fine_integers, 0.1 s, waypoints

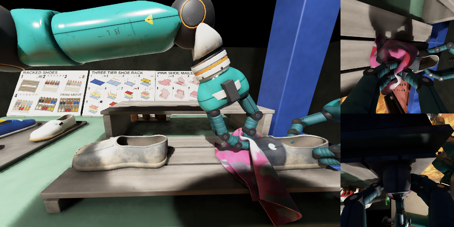R 422 -288 69, -1 74 -67, -100 -2 0, 47, tips 0 -32 145, 12 33 146, -12 32 146. L 418 -148 87, 3 -50 -86, 4 -86 50, 0, tips 0 7 146, 12 -5 147, -12 -4 148. Base. Head 0 15. Camera 189 1 202, 97 0 -26, 0 -100 0
42171,-28815,6914,-17420,17113,7793,4717,0,-3194,14486,1152,3299,14642,-1151,3167,14614,41758,-14823,8675,26141,596,286,0,0,722,14627,1152,-467,14678,-1151,-353,14757,0,0,0,-5,2626

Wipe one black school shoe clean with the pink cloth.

42162,-28905,6985,-17484,17046,7838,3267,0,-758,13728,1151,1203,14130,-1152,1185,14115,41799,-19696,9825,26171,575,263,0,0,-1952,13057,1151,1469,13634,-1152,1852,13574,-9,74,-10,44,2646
